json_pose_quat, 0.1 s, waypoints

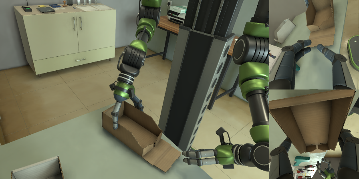R 417 -28 77, 0 25 -97, -100 5 1, 120, tips 0 -68 146, 12 69 147, -12 69 147. L 403 234 65, 39 -81 -44, -83 -10 -55, 15, tips 0 17 146, 12 -16 146, -12 -16 146. Base. Camera 861 321 592, -67 -49 -56, -64 76 9
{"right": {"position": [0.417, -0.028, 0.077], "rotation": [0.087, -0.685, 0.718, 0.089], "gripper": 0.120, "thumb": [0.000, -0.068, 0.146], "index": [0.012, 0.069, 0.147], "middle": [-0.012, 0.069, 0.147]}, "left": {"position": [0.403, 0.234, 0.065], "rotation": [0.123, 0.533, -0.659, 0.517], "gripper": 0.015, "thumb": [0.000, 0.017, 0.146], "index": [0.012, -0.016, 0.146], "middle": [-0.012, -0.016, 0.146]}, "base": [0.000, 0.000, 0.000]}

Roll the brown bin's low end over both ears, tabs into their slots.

{"right": {"position": [0.416, -0.044, 0.092], "rotation": [0.147, -0.676, 0.707, 0.147], "gripper": 0.105, "thumb": [0.000, -0.039, 0.150], "index": [0.012, 0.042, 0.152], "middle": [-0.012, 0.041, 0.152]}, "left": {"position": [0.407, 0.225, 0.049], "rotation": [0.138, 0.557, -0.628, 0.525], "thumb": [0.000, 0.017, 0.145], "index": [0.012, -0.015, 0.146], "middle": [-0.012, -0.015, 0.146]}, "base": [0.000, 0.000, 0.001]}
